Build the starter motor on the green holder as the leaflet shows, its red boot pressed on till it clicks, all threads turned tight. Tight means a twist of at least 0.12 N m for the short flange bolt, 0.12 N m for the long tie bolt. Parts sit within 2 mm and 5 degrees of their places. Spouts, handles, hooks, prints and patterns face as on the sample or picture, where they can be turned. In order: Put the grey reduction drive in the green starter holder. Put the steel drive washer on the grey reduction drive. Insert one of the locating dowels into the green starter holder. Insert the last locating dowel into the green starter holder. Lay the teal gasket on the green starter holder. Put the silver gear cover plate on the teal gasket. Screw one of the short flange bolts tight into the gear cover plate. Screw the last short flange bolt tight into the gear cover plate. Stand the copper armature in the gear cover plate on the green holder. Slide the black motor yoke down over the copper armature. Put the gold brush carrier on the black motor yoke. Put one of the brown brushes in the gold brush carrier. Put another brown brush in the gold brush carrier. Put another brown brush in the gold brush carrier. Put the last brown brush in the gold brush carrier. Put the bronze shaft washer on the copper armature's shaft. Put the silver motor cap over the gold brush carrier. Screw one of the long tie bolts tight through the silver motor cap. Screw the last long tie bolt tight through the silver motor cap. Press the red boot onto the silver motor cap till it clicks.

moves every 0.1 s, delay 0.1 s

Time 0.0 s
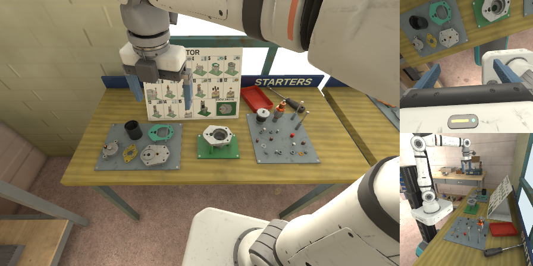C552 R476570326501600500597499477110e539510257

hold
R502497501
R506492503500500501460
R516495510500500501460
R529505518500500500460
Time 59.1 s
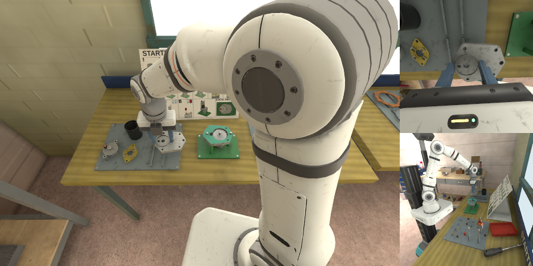C552 R470624340500600500600500506051e521515279

R547483510500501499500
R548486511
R549489511500501500500
R548491511500502500500
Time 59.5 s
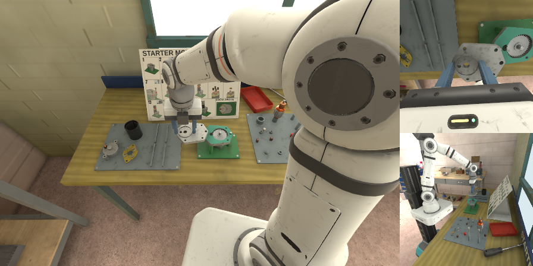C552 R490618344500600499600500504051e531513274

R544495510
R539500509500501499500
R528506507500501499500
R518510505500501499500
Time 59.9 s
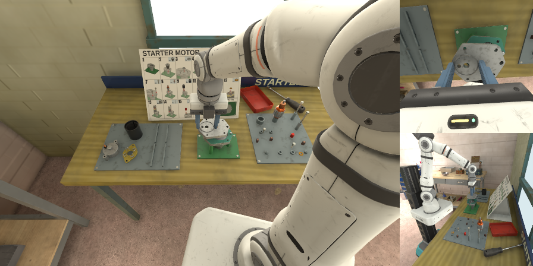C552 R507618348500600499600500502050e535512273

R508509502
R502504500
R500501500
hold
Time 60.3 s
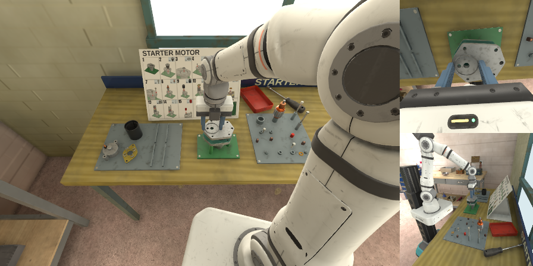C552 R509621349500600499600500502050e535512274

hold
hold
R500502500
R500506500
R500508500
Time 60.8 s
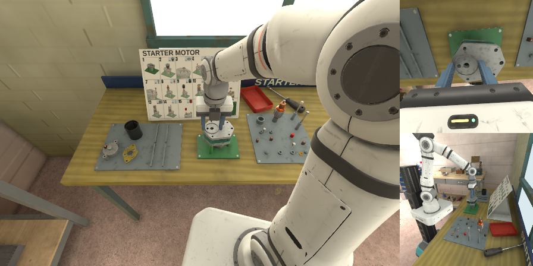C552 R509622349500600499600500502050e535512275

R500508500
R500508500
R500508499
R500508500
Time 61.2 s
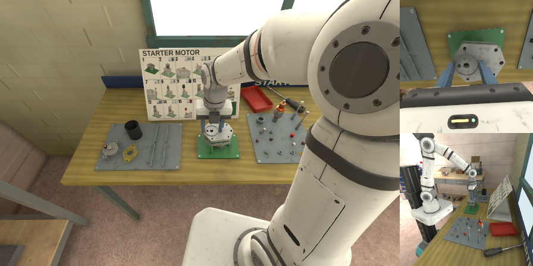C552 R509625349501600499600499502051e534513277

R500509500
R500508500500500500500
hold
hold
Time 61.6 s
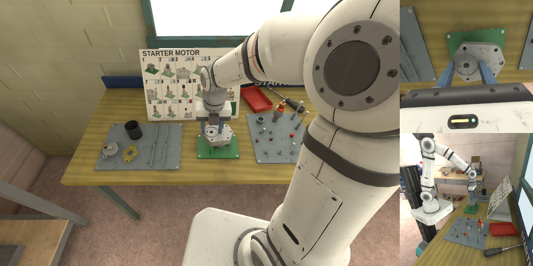C552 R509626349501600500600499502051e534513278

R500503500
R500501500500500500510
R500500500500500500507
hold
hold
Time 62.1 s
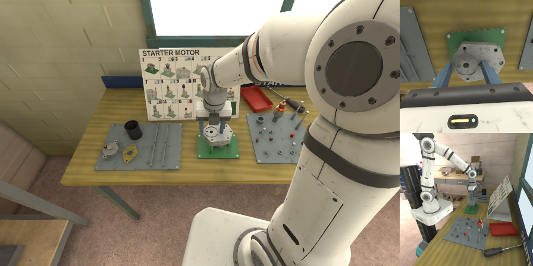C552 R509626349501600500600499502059e534513277

hold
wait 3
R500496500
R501491500500499500466
R505488501500493500500
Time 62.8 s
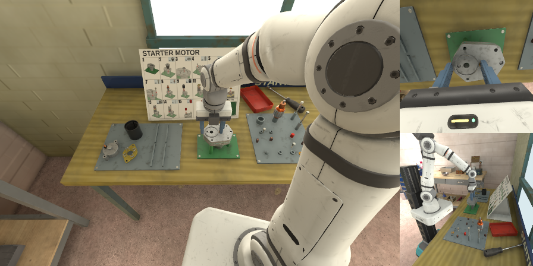C552 R509625349501600500600499502058e534513276

R511488502500486500500
R520490506500483500500
R529493508500482500500
R538497511500482500500
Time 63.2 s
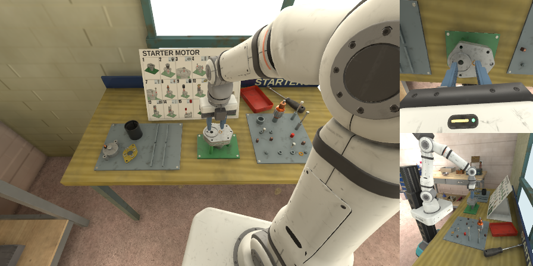C552 R515620351500600500598500522026e537512274

R543501513500482500500
R547504514500482500500
R550507515500482499500
R551511515501482499500
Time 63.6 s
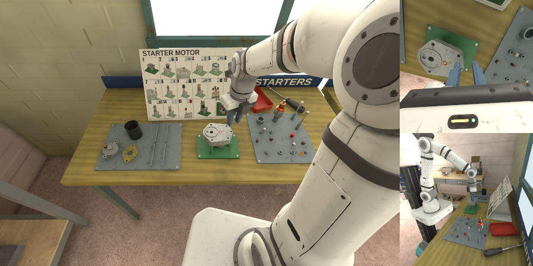C552 R534621356499600499588501547024e541513278

R550514515501482499500
R547516513500482499500
R543518513500482499500
R536521511500482499500
